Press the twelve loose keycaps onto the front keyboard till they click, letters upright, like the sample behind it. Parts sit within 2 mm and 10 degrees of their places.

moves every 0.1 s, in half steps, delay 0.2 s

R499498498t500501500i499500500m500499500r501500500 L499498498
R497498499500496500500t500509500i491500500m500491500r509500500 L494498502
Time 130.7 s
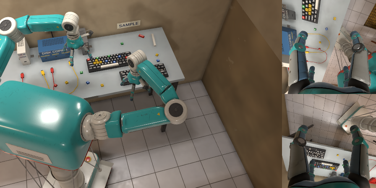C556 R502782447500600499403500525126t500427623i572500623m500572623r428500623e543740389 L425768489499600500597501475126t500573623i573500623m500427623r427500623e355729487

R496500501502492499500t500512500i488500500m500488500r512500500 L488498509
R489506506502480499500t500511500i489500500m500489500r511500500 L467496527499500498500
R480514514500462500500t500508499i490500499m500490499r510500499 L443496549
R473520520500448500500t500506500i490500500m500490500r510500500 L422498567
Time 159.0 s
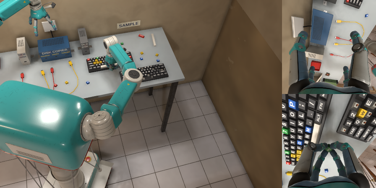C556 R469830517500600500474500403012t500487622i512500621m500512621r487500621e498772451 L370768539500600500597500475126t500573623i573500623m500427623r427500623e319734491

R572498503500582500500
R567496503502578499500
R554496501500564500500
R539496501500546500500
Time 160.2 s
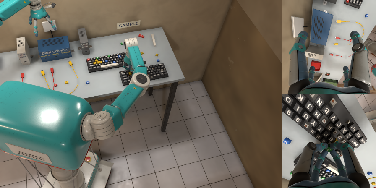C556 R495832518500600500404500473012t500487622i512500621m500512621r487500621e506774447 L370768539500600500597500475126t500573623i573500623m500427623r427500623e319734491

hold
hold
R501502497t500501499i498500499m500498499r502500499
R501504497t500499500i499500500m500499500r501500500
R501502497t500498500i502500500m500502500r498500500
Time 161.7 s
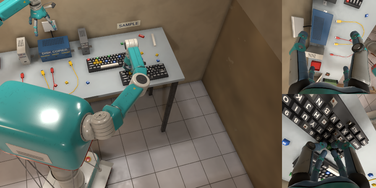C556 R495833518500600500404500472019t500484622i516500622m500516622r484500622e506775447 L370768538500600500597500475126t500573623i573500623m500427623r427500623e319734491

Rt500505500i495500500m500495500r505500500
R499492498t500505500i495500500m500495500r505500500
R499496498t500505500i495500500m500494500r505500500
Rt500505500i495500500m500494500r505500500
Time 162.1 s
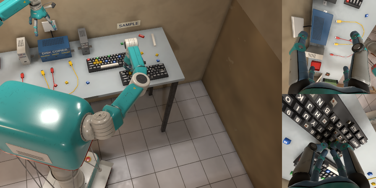C556 R495832518500600500404500472012t500487623i513500623m500513624r487500623e506774447 L370768539500600500597500475126t500573623i573500623m500427623r427500623e319734491

R499500498t500505500i495500500m500494500r506500500
R499502498t500505500i494500500m500494500r506500500
R499508498t500503499i495500498m500495498r505500498
R499514498t500506497i491500495m500491495r509500495
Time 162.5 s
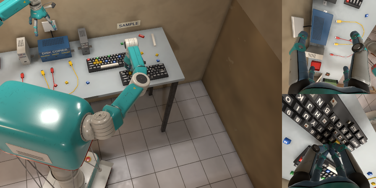C556 R495832518500600500404500472002t500492624i509500624m500508624r491500624e506774447 L370768539500600500597500475126t500573623i573500623m500427623r427500623e319734491

R499518498t500510495i486500492m500485492r514500492
R499522498t500518489i475500483m500474482r525500483
R499526498t500525482i466500472m500466471r534500472
R499528498
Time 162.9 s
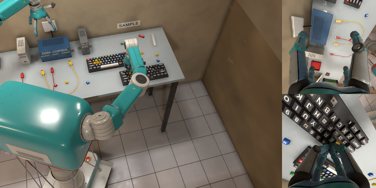C556 R495833518500600500404500472000t500493624i508500624m500507624r493500624e505775447 L369767538500600500597500475126t500573623i573500623m500427623r427500623e319734491

hold
Rr533500472
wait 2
R499512498t500521485i470500477m500470476r529500477
R497498499t500504494i488500490m500489490r511500490
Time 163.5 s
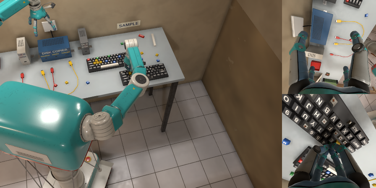C556 R495833518500600501404500473000t500493624i508500624m500507624r493500624e505775447 L369767538500600500597500475126t500573623i573500623m500427623r427500623e319734491

R490486495t500485499i512500498m500513498r487500498
R476474492500498500500t500478499i520500499m500522499r479500499
R445474484502494499500t500479501i522500501m500522501r478500501
R419488477502490499500i515500501r485500501
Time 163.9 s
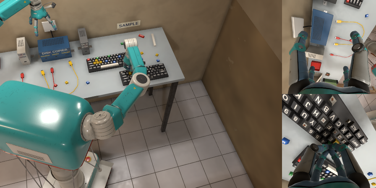C556 R493832518500600499404499472009t500487622i511500621m500510622r490500622e506775447 L370768539500600500597500475126t500573623i573500623m500427623r427500623e320734491

R397498470500488500500t500496500i506500500
R386498468498488501500i502500500r498500500
R381496467500488500500m500501500
R381496467500488500500
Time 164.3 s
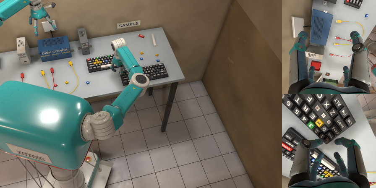C556 R474830513500600500406500465044t500471623i528500623m500528623r471500623e505775447 L370768539500600500597500475126t500573623i573500623m500427623r427500623e320734491

R383498466500488500500
R384498468500488500500
R384496468500488500500
R383496466500488500500e429512516
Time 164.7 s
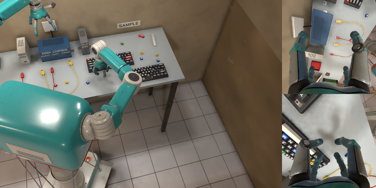C556 R449830507500600500410500457044t500471623i528500623m500529623r471500623e496777451 L370768539500600500597500475126t500573623i573500623m500427623r427500623e319734491

R383498466501486502500
R384498468501488502500
R386496468500488500500
R393496469500488500500
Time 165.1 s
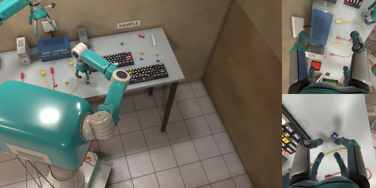C556 R423830500500600500415500448044t500471623i528500623m500529623r471500623e481779455 L370768538500600500597500475126t500573623i573500623m500427623r427500623e319734491

R414498474500490500500
R436498481500494500500
R462498489500496500500
R483498494
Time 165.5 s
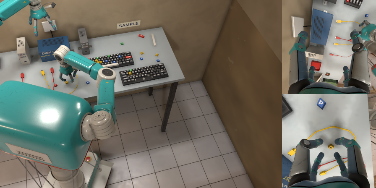C556 R402830495500600500419500442044t500471623i528500623m500529623r471500623e464778456 L370768538500600500597500475126t500573623i573500623m500427623r427500623e319734491

hold
hold
hold
hold
hold
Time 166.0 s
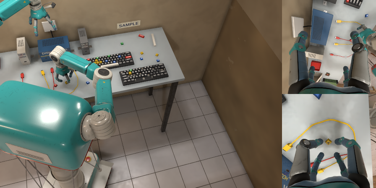C556 R398830494500600500420500441044t500471623i528500623m500529623r471500623e459778456 L370768539500600500597500475126t500573623i573500623m500427623r427500623e319734491

R496518501500498500500t500508500i492500500m500492500r508500500
R494538502t500511500i489500500m500488500r511500500
R494544502t500511500i489500500m500488500r511500500
R498538501t500511500i488500500m500488500r512500500
R499524498t500503499i495500498m500495498r505500498
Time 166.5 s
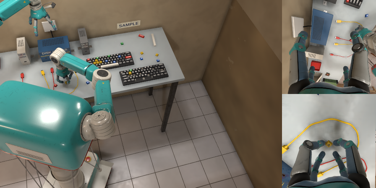C556 R397835495500600500420500440029t500479623i522500623m500522623r478500623e458779456 L370768539500600500597500475126t500573623i573500623m500427623r427500623e319734491

R499510498t500502500i498500500m500497500r503500500
R500504500t500501499i498500499m500497499r502500499
Rt500504499i494500498m500493498r506500498
hold
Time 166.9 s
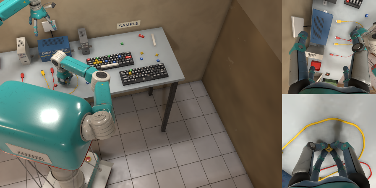C556 R397840495500600500420500440015t500485622i515500622m500514622r486500622e457782455 L370768538500600500597500475126t500573623i573500623m500427623r427500623e319734491

Rm500495498
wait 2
R499480498
R501460497500498500500
R506448500501492502500
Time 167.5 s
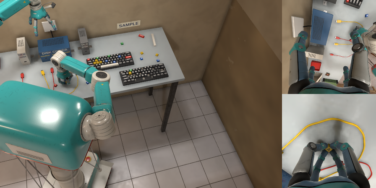C556 R397840495500600500420500440012t500487622i513500622m500512622r488500622e457782455 L370768538500600500597500475126t500573623i573500623m500427623r427500623e319734491

R520450501501484502500
R547466506500462500500
R572484510499440498500
R590496512499424498500
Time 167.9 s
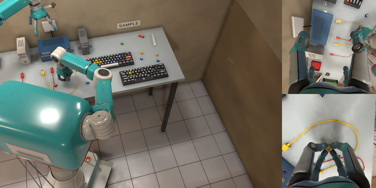C556 R399831495500600500424500435012t500487622i513500622m500512622r488500622e460778456 L370768538500600500597500475126t500573623i573500623m500427623r427500623e319734491

R597498513500416500500e585502494
R601498514500414500500
R601496514500414500500
R599496515499414498500
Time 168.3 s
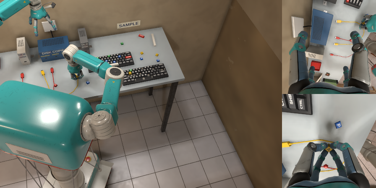C556 R417830498500600500467500405012t500487622i513500622m500512622r488500622e477776456 L370768539500600500597500475126t500573623i573500623m500427623r427500623e319734491

R601498514499412498500
R600498512500412500500
R601498514500414500500
R601498514500414500500
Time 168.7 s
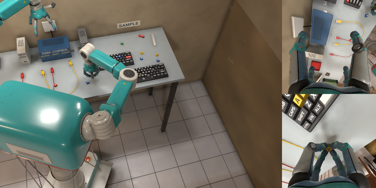C556 R440830501500600500531500405012t500487622i513500622m500512622r488500622e493774453 L370768539500600500597500475126t500573623i573500623m500427623r427500623e319734491

R601496514500412500500
R601496514499412498500
R601496514501414497500
R597496513502416499500
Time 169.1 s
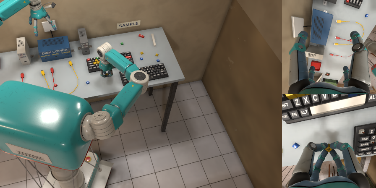C556 R462830504499600500582500443012t500487622i513500622m500512622r488500622e507771447 L370768539500600500597500475126t500573623i573500623m500427623r427500623e319734491

R590498512500422500500
R574498509500434500500
R554498508500450500500
R533500503499470498500
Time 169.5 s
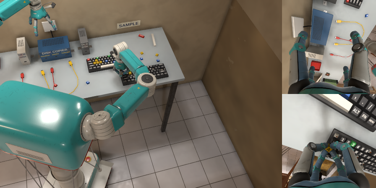C556 R483830506500600500600500501012t500487622i513500622m500512622r488500622e515768442 L370768538500600500597500475126t500573623i573500623m500427623r427500623e319734491

R515502499499486498500t500504498
R506506498
R502510499
hold
